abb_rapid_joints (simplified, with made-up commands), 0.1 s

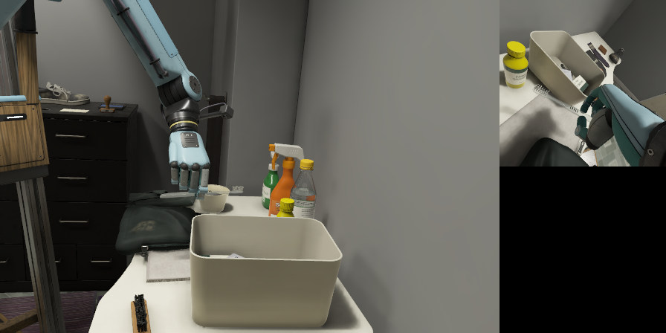R joints -64 31 -7 116 130 -46 -49, 597 307 868, 0 0 -100, 84 -55 0, 0, tips 18 35 106, 20 56 108, 6 44 63, -10 42 56, -22 41 51. Torso joints 565. Camera 1139 -286 1166, -55 79 -27, 81 59 8
MoveAbsJ [-64.0,30.9,-7.4,116.3,130.0,-45.8,-49.1], v10, fine, tool0;
g_MoveTo 0.5;
Set_thumb [17.7,34.8,105.6];
Set_index [19.6,56.2,108.0];
Set_middle [6.5,44.4,62.8];
Set_ring [-9.8,42.0,55.8];
Set_little [-22.0,41.3,50.9];
Set_torso [564.6];

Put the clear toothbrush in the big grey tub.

MoveAbsJ [-58.0,32.2,-8.5,109.5,134.0,-48.4,-56.0], v300, fine, tool0;
g_MoveTo 0.0;
Set_thumb [18.3,39.5,103.4];
Set_index [20.2,50.2,104.9];
Set_middle [6.5,43.9,63.4];
Set_ring [-10.0,41.8,56.3];
Set_little [-21.4,40.9,51.7];
